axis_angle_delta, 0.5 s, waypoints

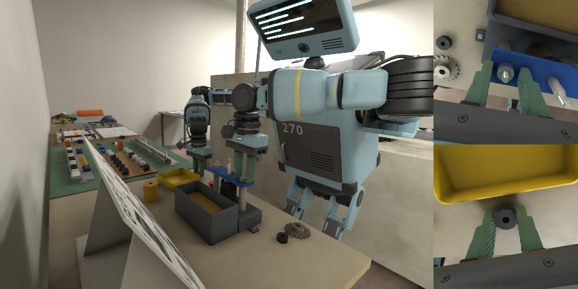R 396 -294 21, -1 1 -100, 15 -99 -1, 26. L 473 60 143, 1 -2 -100, 1 -100 2, 32. Base. Camera 874 472 369, -58 -78 -24, -80 59 2

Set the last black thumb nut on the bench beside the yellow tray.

right position: 0.0 0.1 -0.6; rotation: -0.03 -0.01 -1.00 8.6; gripper: 1.6
left position: 0.0 0.1 0.1
